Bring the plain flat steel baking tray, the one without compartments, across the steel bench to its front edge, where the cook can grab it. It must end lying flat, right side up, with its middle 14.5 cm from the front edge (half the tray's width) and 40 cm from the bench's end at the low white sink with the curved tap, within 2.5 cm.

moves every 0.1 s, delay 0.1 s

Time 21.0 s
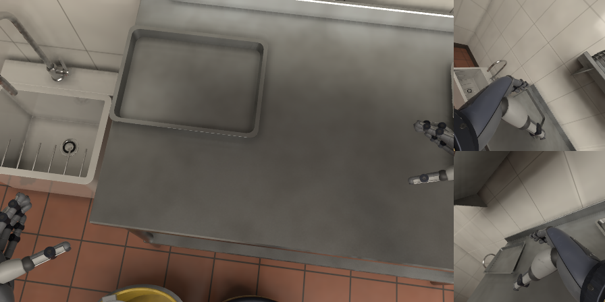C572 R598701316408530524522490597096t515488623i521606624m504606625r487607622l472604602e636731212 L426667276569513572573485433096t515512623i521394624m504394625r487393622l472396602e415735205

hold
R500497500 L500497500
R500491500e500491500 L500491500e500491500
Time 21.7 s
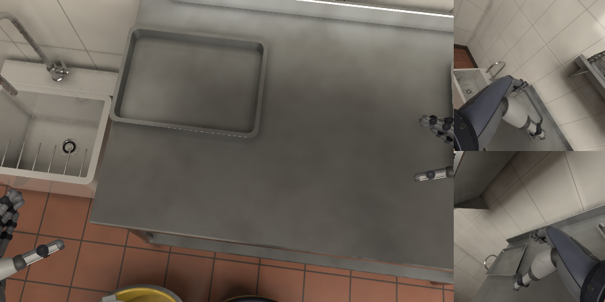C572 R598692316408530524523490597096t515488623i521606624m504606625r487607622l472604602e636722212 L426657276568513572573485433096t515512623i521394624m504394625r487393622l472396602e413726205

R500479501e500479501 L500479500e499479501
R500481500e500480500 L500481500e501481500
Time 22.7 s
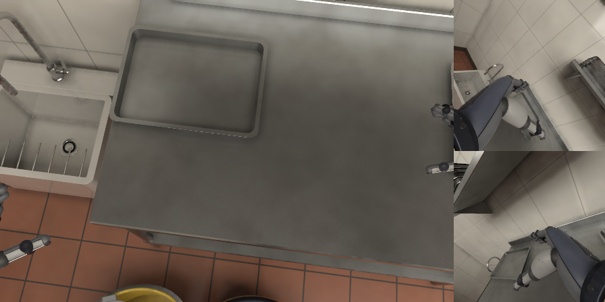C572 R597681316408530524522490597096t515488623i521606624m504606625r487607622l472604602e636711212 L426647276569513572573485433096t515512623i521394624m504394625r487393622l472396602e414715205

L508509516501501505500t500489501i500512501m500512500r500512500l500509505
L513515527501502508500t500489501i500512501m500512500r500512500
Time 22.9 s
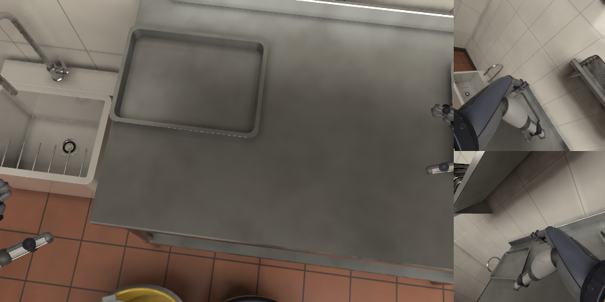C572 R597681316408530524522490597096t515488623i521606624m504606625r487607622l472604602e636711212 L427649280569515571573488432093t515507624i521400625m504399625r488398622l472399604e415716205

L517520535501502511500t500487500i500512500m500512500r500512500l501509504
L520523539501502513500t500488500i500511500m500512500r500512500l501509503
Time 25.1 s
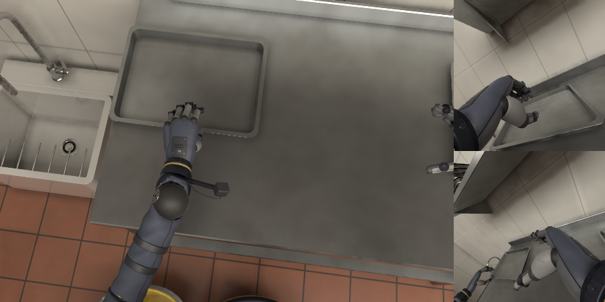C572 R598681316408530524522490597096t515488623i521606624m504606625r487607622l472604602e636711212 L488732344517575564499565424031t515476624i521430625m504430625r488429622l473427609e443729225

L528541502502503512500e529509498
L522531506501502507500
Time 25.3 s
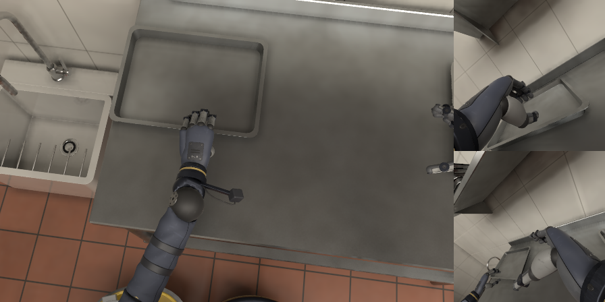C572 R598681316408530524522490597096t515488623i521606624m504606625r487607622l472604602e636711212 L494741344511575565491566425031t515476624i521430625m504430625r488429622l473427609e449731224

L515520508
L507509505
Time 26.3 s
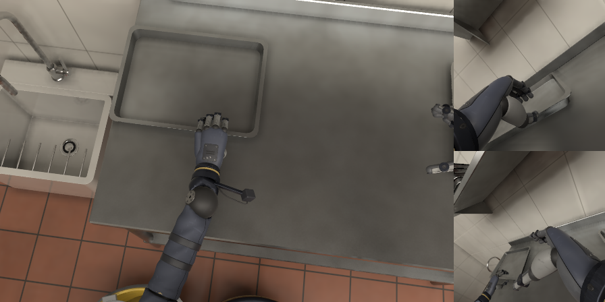C572 R597681316408530524522490597096t515488623i521606624m504606625r487607622l472604602e636711212 L498752348509576565490565425031t515476624i521430625m504430625r488429622l473427609e459733225

L500518507t500495500i500505500m500505500r500505500l500505500
L501512505t500495500i500505500m500505500r500505500l500505500
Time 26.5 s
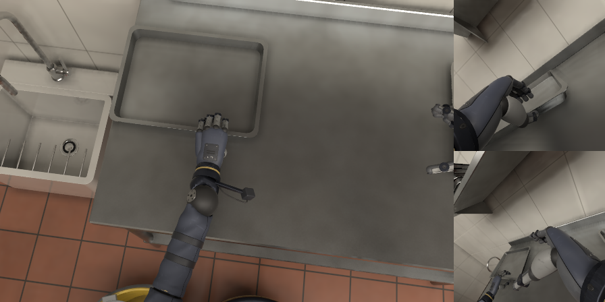C572 R598681316408530524522490597096t515488623i521606624m504606625r487607622l472604602e636711212 L498756350509576565490565425028t515475624i521432626m504432625r488431622l473429609e460733226

L500506502t500495500i500505500m500505500r500505500l500505500
L499503500t500496500i500505500m500505500r500505500l500505500
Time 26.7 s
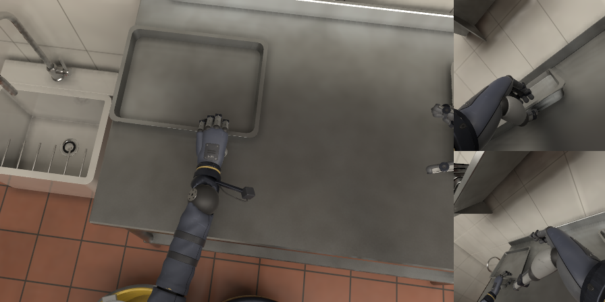C572 R598681316408530524522490597096t515488623i521606624m504606625r487607622l472604602e636711212 L498758351509576565490565425020t515471624i521436626m504435625r488435622l473433609e463733226

L500501500t500496500i500506500m500505500r500505500l500505500
L500501500t500495500i500506500m500505500r500505500l500505500
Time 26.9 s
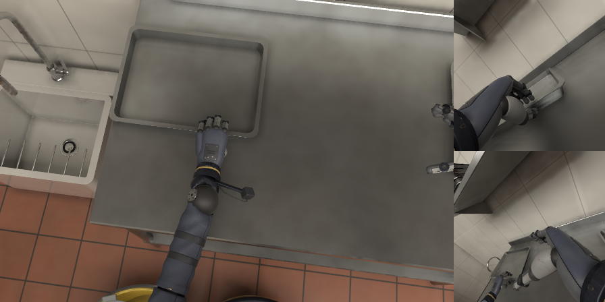C572 R598681316408530524522490597096t515488623i521606624m504606625r487607622l472604602e636711212 L498758351509576565490565425015t515469625i521439626m504439625r488438622l472436609e463733226

Lt500501500i500506500m500505500r500505500l500505500
L500501500i500506500m500505500r500505500l500505500
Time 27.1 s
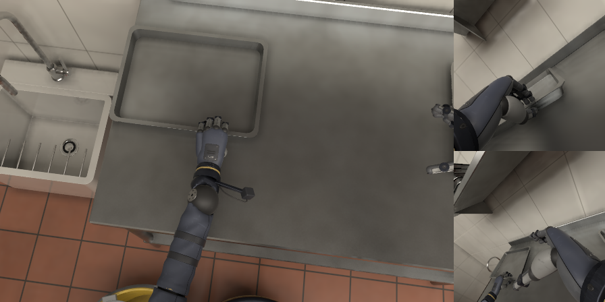C572 R598681316408530524522490597096t515488623i521606624m504606625r487607622l472604602e636711212 L498759350509576565490565425011t515468625i521443626m504442625r488441622l472439609e463733226

L500501501i500506500m500505500r500505500l500505500
L500502501i500505500m500505500r500505500l500505500
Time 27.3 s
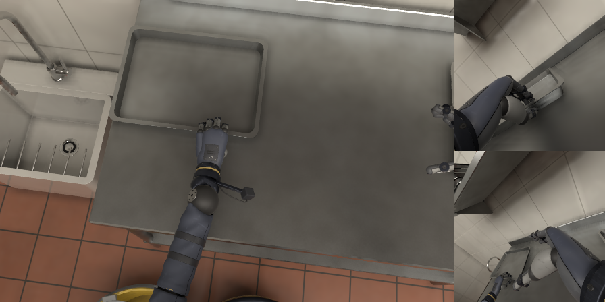C572 R598681316408530524522490597096t515488623i521606624m504606625r487607622l472604602e636711212 L498759351509576565490565425009t515470625i521446626m504445625r488444622l472442609e463733226

Lt500498500i500502500m500501500r500505500l500505500
Lt501489497i500505497m500501498r500506500l500506500
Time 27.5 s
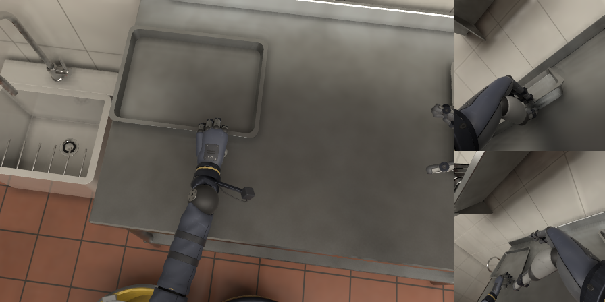C572 R598681316408530524522490597096t515488623i521606624m504606625r487607622l472604602e636711212 L498759351509576565490565425008t515470625i521447626m504447625r487447622l472445609e464733226

Lt502476492i499513494m500504497
Lt504465484i498518490m500508496r501506497
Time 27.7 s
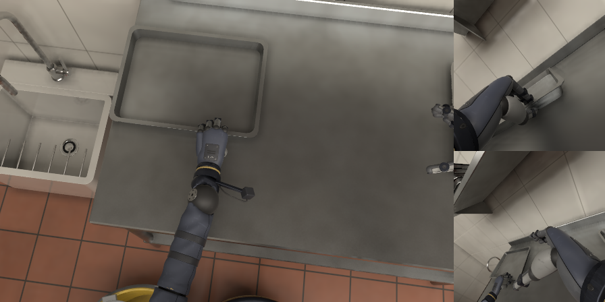C572 R598681316408530524522490597096t515488623i521606624m504606625r487607622l472604602e636711212 L498759351509576565490565425004t515467624i521450625m504448624r487448623l472448609e464733226

L500500499t504465483r502508496l501502499
L502499496i498517492m501507497r502509496l501503499
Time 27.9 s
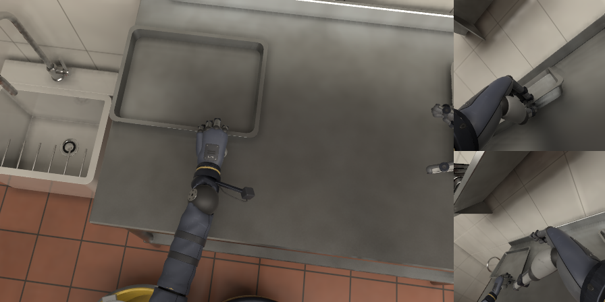C572 R598681316408530524522490597096t515488623i521606624m504606625r487607622l472604602e636711212 L498759351509576564489565425001t515465624i522450625m504449624r487448623l472448610e463733226

L505499492t504467484r501508496
L508499486i498518491
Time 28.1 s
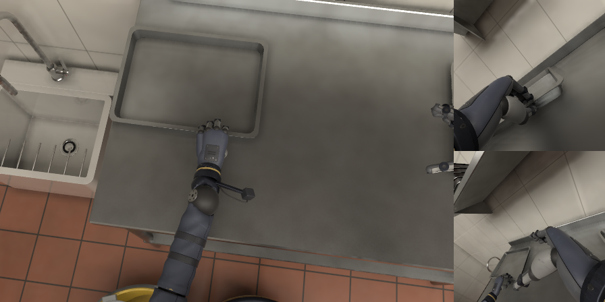C572 R597681317408530524522490597096t515488623i521606624m504606625r487607622l472604602e636711212 L499759349509576564489565425001t515465623i520449625m504449624r487449623l472448609e464733225

L511499480i499519491r501509496l502503499
L514499474501500499500
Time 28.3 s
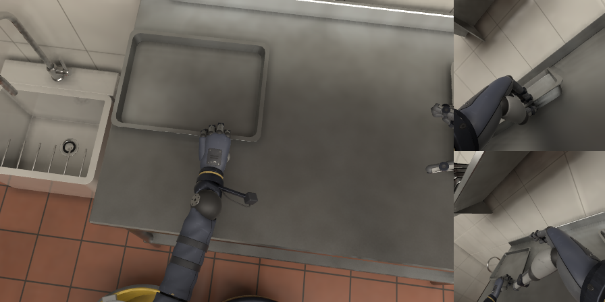C572 R597681316408530524522490597096t515488623i521606624m504606625r487607622l472604602e636711212 L501759345509576564489565425001t515465623i520450625m505449624r487449622l472449609e465734221

L517499469
L519499464500501499500e511505467
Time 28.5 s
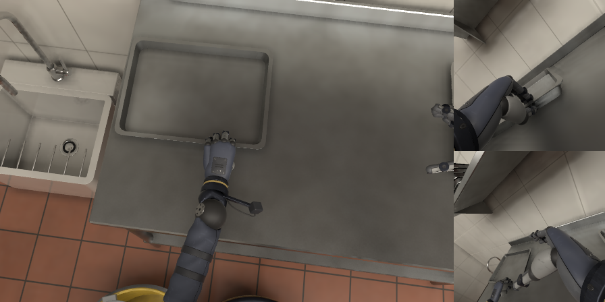C572 R597681316408530524522490597096t515488623i521606624m504606625r487607622l472604602e636711212 L505759339509576564489565425001t515465623i521450625m505449624r486449623l472449609e467736215

L521499462e511503465
L521500461501501499500i498518491m500507496r502509496l501502499e517502462
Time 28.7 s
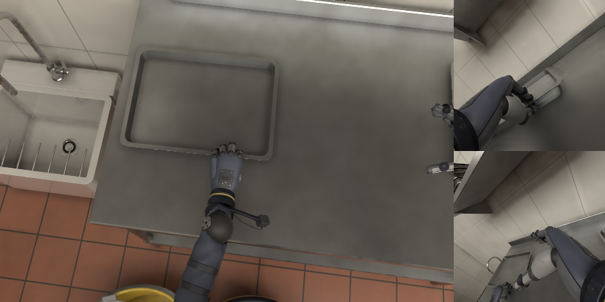C572 R598681316408530524522490597096t515488623i521606624m504606625r487607622l472604602e636711212 L509759330509576564488565425001t515465623i521450625m505449624r486450622l472449609e469737208

L521500461e516500462
L521500461e507498466
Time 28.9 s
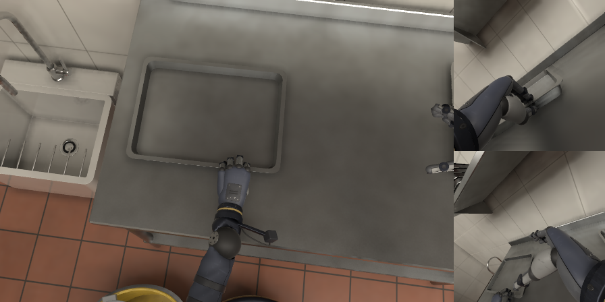C572 R597681316408530524522490597096t515488623i521606624m504606625r487607622l472604602e636711212 L512759324510576564488565425001t515465623i521450625m505449624r486450623l472450609e471737203

L522500461r503510495e501497470
L521500461501501499500e497496472
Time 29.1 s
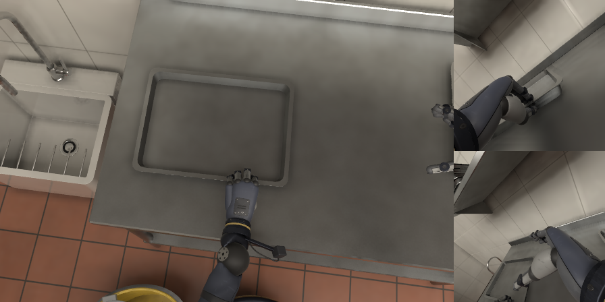C572 R598681316408530524522490597096t515488623i521606624m504606625r487607622l472604602e636711212 L518759313510576564487565425001t515465624i521450625m504449624r486450623l472450609e472736193

L521500461e493496476
L522500461500501499500e488496481
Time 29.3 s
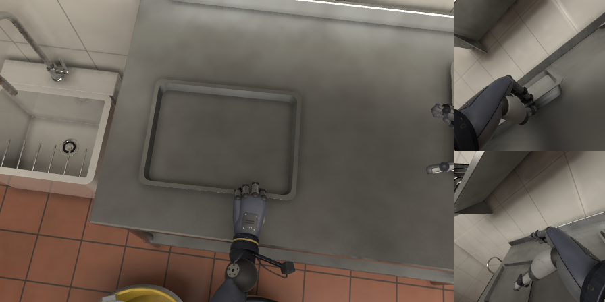C572 R598681316408530524522490597096t515488623i521606624m504606625r487607622l472604602e636711212 L523759304510576564487565425001t515465624i521450625m504449624r487450622l472450609e470735188

L522500461500501499500e484497486
L521500462e481498492
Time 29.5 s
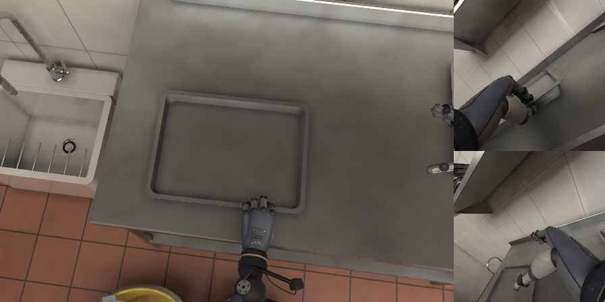C572 R598681316408530524522490597096t515488623i521606624m504606625r487607622l472604602e636711212 L527759296511576564486565425001t516465624i521450625m504449624r487450622l472450609e466734185

L520500463l500501500e480498498
L518500466e482499503
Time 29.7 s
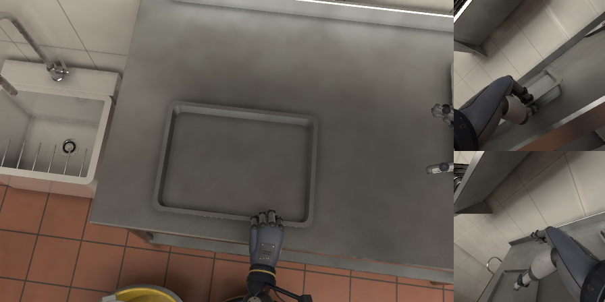C572 R598681316408530524522490597096t515488623i521606624m504606625r487607622l472604602e636711212 L532759287511576564486565425001t516465624i521450625m504449624r487450622l472450609e462734184

L516500471e486500506
L513500478e490500507
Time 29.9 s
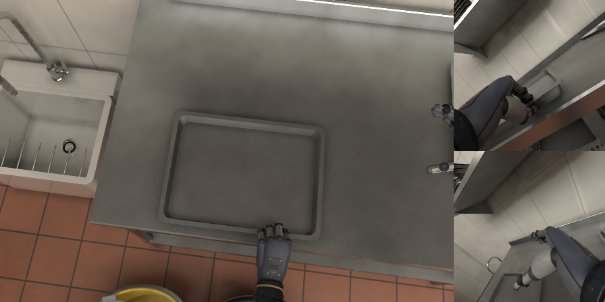C572 R597681316408530524522490597096t515488623i521606624m504606625r487607622l472604602e636711212 L535759281511576564486565425001t516465624i521450625m504449624r487450622l472450609e459734186

L510500483e493500507
L506500489
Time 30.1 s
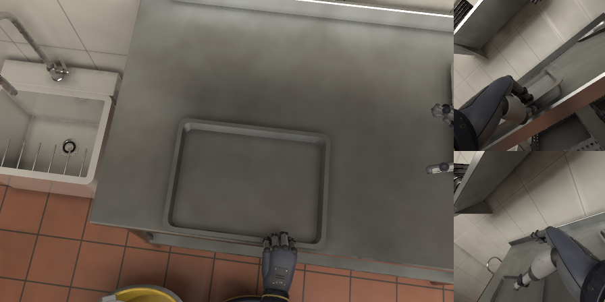C572 R598681316408530524522490597096t515488623i521606624m504606625r487607622l472604602e636711212 L537759277511576564486565425001t516465624i521450625m504449624r487450622l472450609e458734187

L503500493
hold
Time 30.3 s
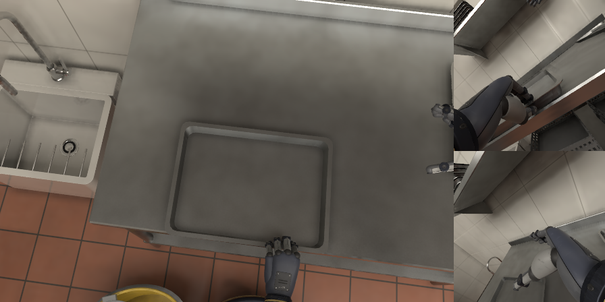C572 R598681316408530524522490597096t515488623i521606624m504606625r487607622l472604602e636711212 L538759276511576564486565425001t515465624i521450625m504449624r487450622l472450609e458734187

Lt503467485i498517492r503511494
hold
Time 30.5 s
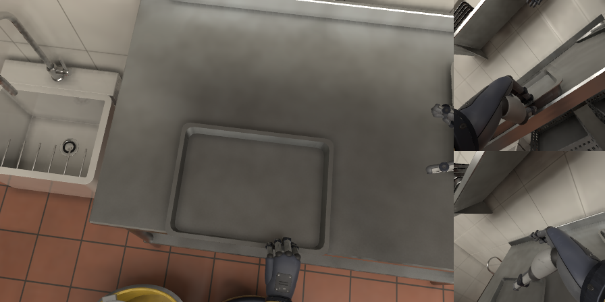C572 R597681316408530524522490597096t515488623i521606624m504606625r487607622l472604602e636711212 L538759275511576564486565425001t515465624i521449625m504449624r488450622l472450609e458734187

hold
L501499500t501483494i499509496m500504498r501505497
Lt500500499i500501500m500501500r499500500l499500500
L501498500t500501500i500499500m500498500r499499500l500498500
L500498500501500499500t500502500i500497500m500497500r500497500
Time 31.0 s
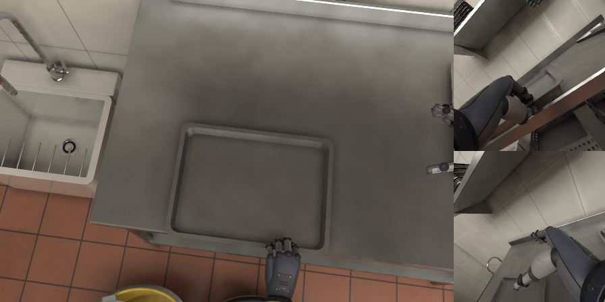C572 R597681316408530524522490597096t515488623i521606624m504606625r487607622l472604602e636711212 L538759275511576564486565425004t515467624i521448626m504449624r487449623l472450609e458734187

L500498500t500502500i500494501m500496500r500496500l500496500
L500497500t500506499i500488500m500490500r501488499l500488500
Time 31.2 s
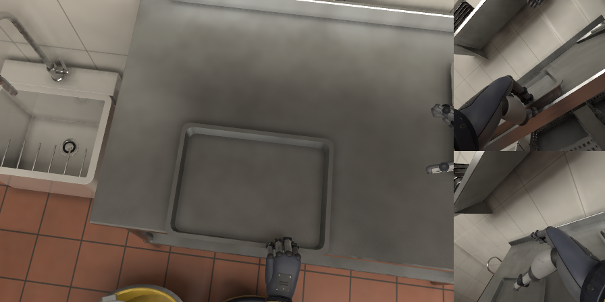C572 R598681316408530524522490597096t515488623i521606624m504606625r487607622l472604602e636711212 L538759275512576564486565425006t515469624i521448626m504448624r487449623l472448609e458734187

L499494498t500515500i500481500m500488500r500476501l500483500
L498490495t500522500i500478499m500477501r500475500l500478501
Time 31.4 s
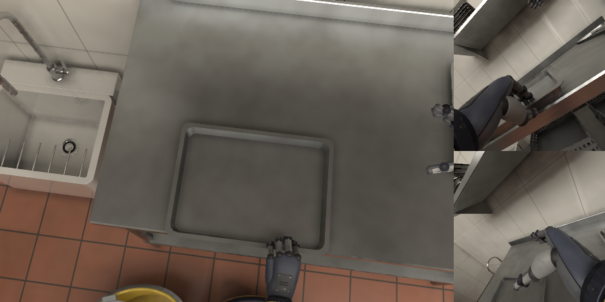C572 R598681316408530524522490597096t515488623i521606624m504606625r487607622l472604602e636711212 L538758275512576564486565426012t515470624i521443626m504444624r487445622l472445609e458734186

L498483491501500500500t500525501i500475500m500476502r500475499l500471500
L498475488t500525501i500473500m500473502r500475499l498473497
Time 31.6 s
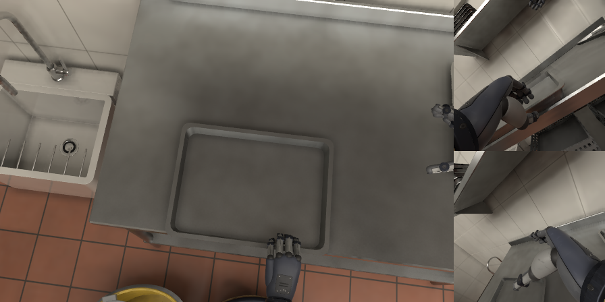C572 R598681316408530524522490597096t515488623i521606624m504606625r487607622l472604602e636711212 L538755274512575565486566426043t515486624i521426626m504429625r487424623l472428610e457733184

L498468488501500500500t500522499i500475499m500471500r500473499l499475493
L498464489502500499500t500515498m500477499l501485493
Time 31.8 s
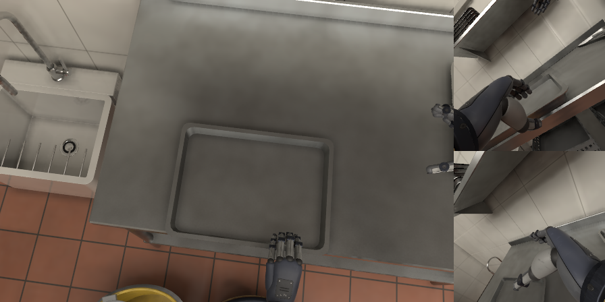C572 R598681316408530524522490597096t515488623i521606624m504606625r487607622l472604602e636711212 L537749271512575565486566426076t515502625i521409626m504413626r487408622l471409609e457733182

L499464493e501499495
L499468495501500500500i500495499l501495497
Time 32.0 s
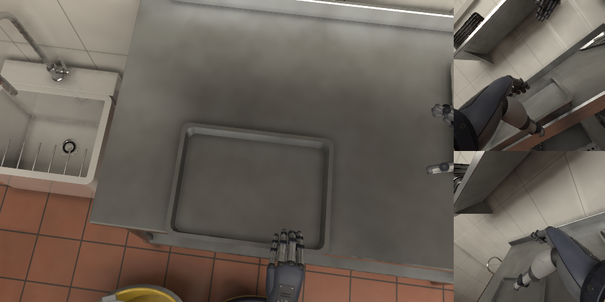C572 R598681316408530524522490597096t515488623i521606624m504606625r487607622l472604602e636711212 L537741269513574566487567427096t515511623i521398625m504396626r487395622l471399604e457732180

L499475497501500500500
L500483498501500500500
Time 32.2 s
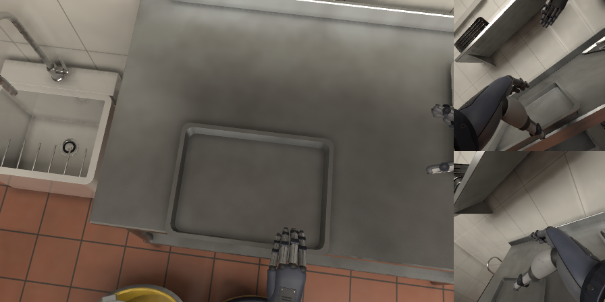C572 R598681316408530524522490597096t515488623i521606624m504606625r487607622l472604602e636711212 L537734268513574567486568428096t515512623i521395624m504394625r487394622l472398603e458732179

L500491500
hold
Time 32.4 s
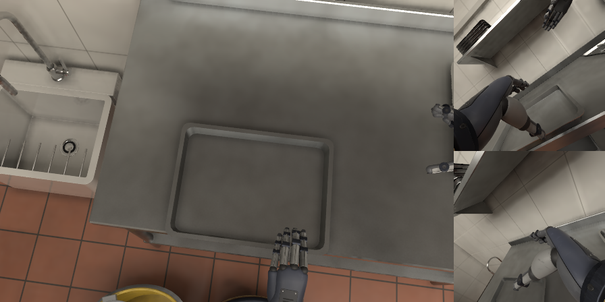C572 R598681316408530524522490597096t515488623i521606624m504606625r487607622l472604602e636711212 L537731268513573567486568428096t515512623i521394624m504394625r487394622l472398603e458732179

hold
R500500500 L500500500
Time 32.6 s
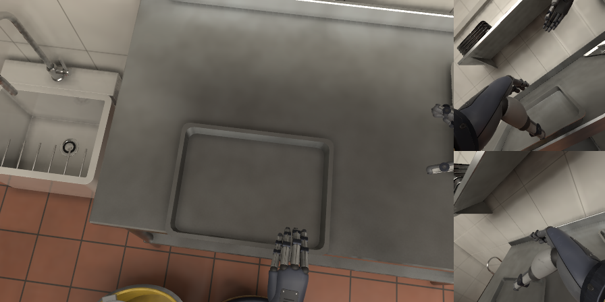C572 R598681316408530524522490597096t515488623i521606624m504606625r487607622l472604602e636711212 L537731268513573567486568428096t515512623i521394624m504394625r487394622l472398603e458732179

hold
hold
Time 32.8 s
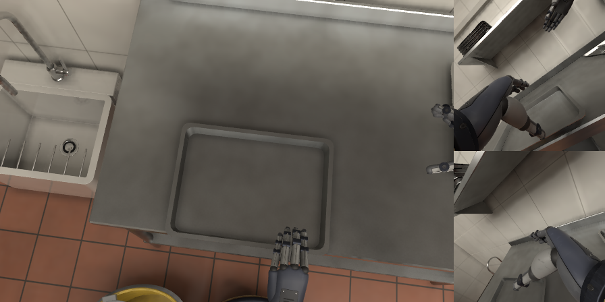C572 R598681316408530524522490597096t515488623i521606624m504606625r487607622l472604602e636711212 L537731268513573567486568428096t515512623i521394624m504394625r487394622l472398603e458732179

hold
hold
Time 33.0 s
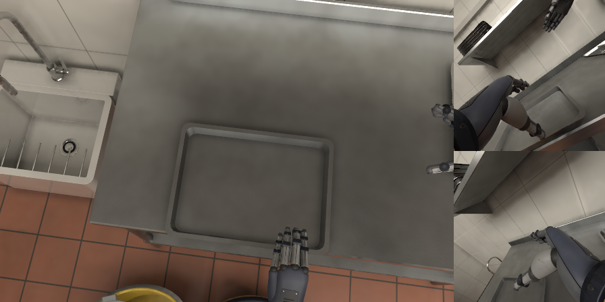C572 R598681316408530524522490597096t515488623i521606624m504606625r487607622l472604602e636711212 L537731268513573567486568428096t515512623i521394624m504394625r487394622l472398603e458732179

hold
hold
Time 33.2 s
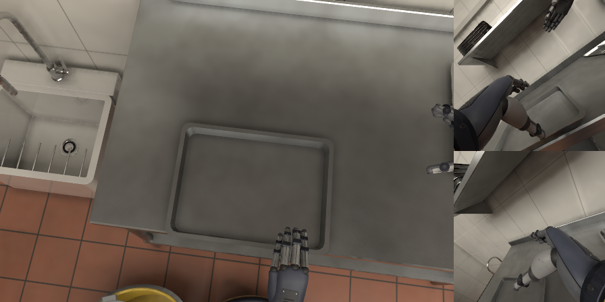C572 R598681316408530524522490597096t515488623i521606624m504606625r487607622l472604602e636711212 L537731268513573567486568428096t515512623i521394624m504394625r487394622l472398603e458732179

done
